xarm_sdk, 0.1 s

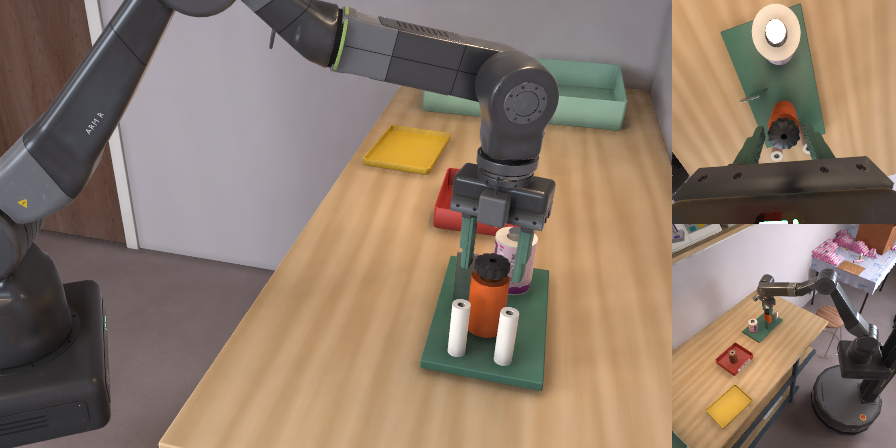R 663 -222 900, 0 0 -100, 70 -71 0, 55. Base. Camera 253 -861 1372, 26 83 -49, 95 -30 0
arm.set_servo_cartesian([663.2, -222.4, 900.1, -179.8, 0.2, 44.8])
arm.set_gripper_position(427)
base.move(0.0, 0.0, 0.0)

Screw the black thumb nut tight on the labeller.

arm.set_servo_cartesian([663.2, -222.6, 900.1, -179.8, 0.2, 74.8])
base.move(0.0, 0.1, 0.0)
